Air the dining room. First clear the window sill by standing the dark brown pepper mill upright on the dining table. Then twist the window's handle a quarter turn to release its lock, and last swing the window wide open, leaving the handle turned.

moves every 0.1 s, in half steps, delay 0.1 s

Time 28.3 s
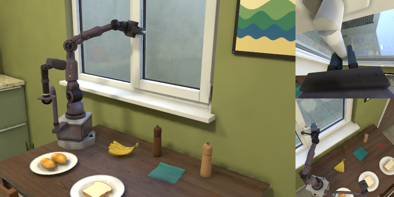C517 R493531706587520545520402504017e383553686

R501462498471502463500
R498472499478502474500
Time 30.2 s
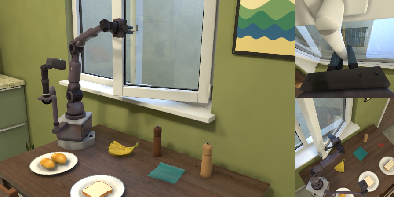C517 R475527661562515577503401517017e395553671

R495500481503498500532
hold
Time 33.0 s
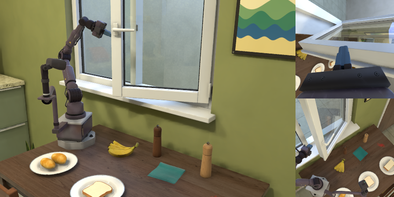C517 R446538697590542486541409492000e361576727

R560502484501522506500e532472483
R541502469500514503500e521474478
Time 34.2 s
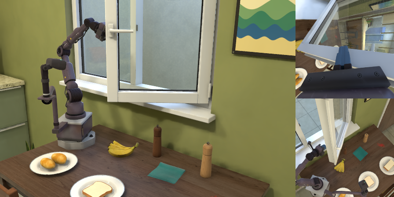C517 R453541662582546466539412474000e364564712

R499510385508510496500e523474457
R503510386505510497500e530472452
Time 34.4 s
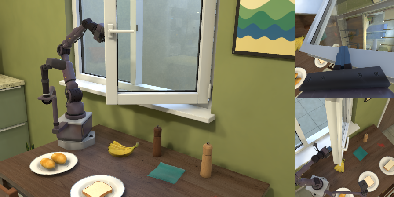C517 R452542650581547464537412470000e366562708

R509510385505510497500
R513510387507512495500
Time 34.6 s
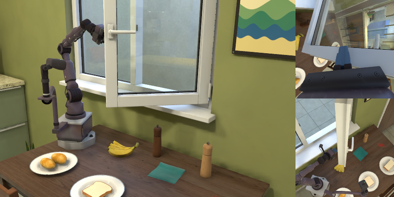C517 R452543638580546462535412467000e369559703

R521510387507512495500
R525508391507510495500
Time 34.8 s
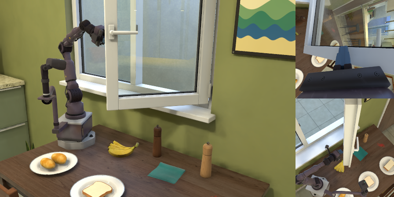C517 R454544626579546460533413463000e373556697

R528510394505510497500
R530510398505510497500
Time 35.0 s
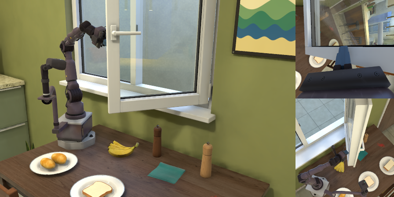C517 R456545614578546459530413460000e377554689

R532508407505510497500
R532506417505508497500
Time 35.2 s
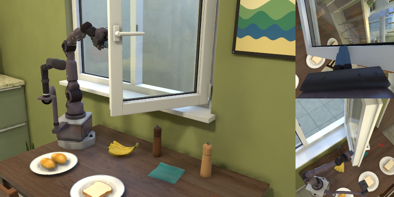C517 R459546603577546457528414457000e383552682

R531504427504506495500
R528506435504506495500
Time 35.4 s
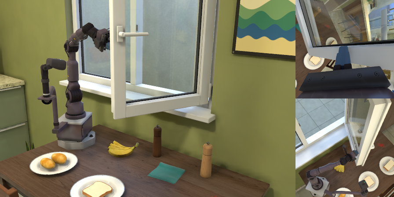C517 R463547594576547456526415454000e388552674

R526506446503506497500
R523504457503506497500
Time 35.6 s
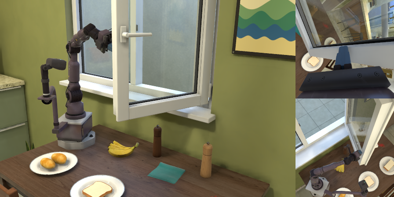C517 R466547587576546455523415453000e393553668

R518500466
R516502472501504498500
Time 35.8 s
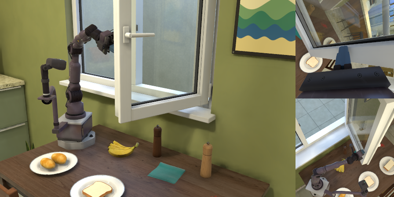C517 R468548582576546454522415451000e396554664

R515502476
R512502479501502498500
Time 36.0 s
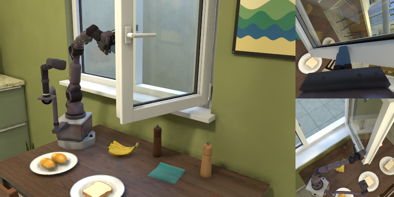C517 R470548579575546453521416451000e398555661

R509502486
R505500491
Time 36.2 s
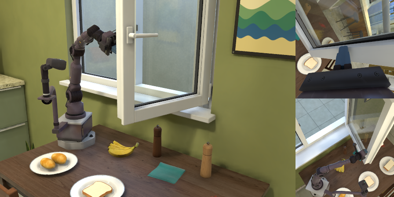C517 R471548576575546452520416450000e400556659

hold
hold
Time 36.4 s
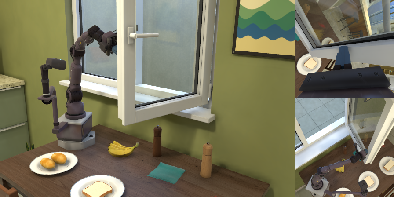C517 R472548575575546453520416450000e401556658

R500500500
hold
R499500502
R492498506
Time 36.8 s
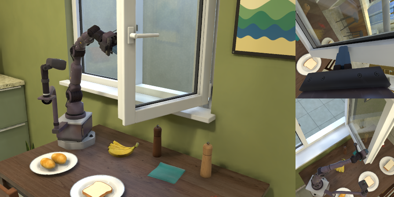C517 R472548575575546452520416450000e401556658

R482494516500500500531
R467488530
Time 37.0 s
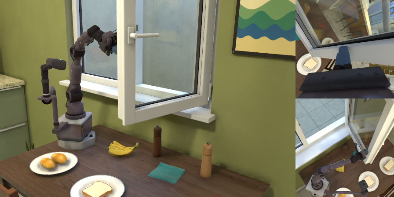C517 R471548576575546452520416450000e400556658

R453482541500500500540
R446480546500500500540
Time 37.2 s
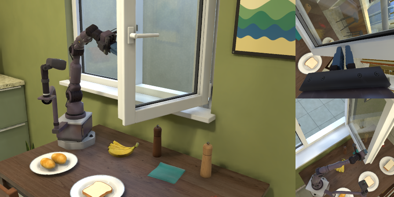C517 R468547579575546452519416450019e397555662

R449480543502500501540
R461486535502500501535
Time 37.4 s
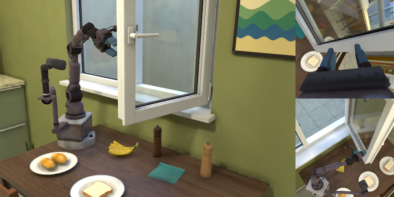C517 R463545584575545452519416450059e393553667

R475492524
R488496511
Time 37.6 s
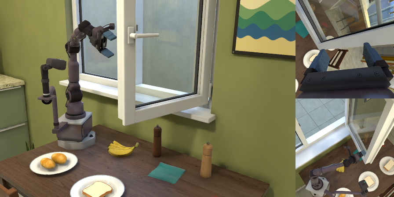C517 R458543588575546452519416450094e390553671

hold
hold
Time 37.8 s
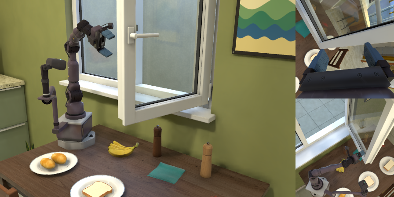C517 R456543589575546452520416450094e389552673

hold
hold
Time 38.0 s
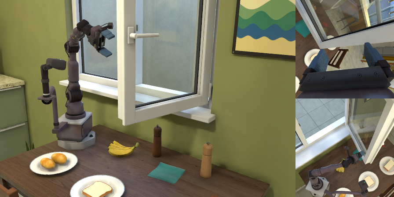C517 R456543589575546453520416450094e389552673

hold
hold
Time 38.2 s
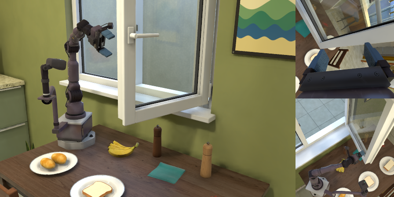C517 R456543589575546453520416449094e389552673

hold
hold
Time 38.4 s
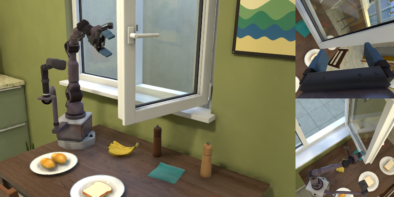C517 R456543589575546453520416449094e389552673

hold
hold
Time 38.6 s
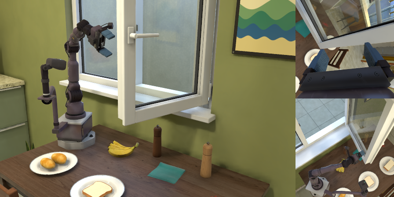C517 R456543589575546453520416449094e389552673

done
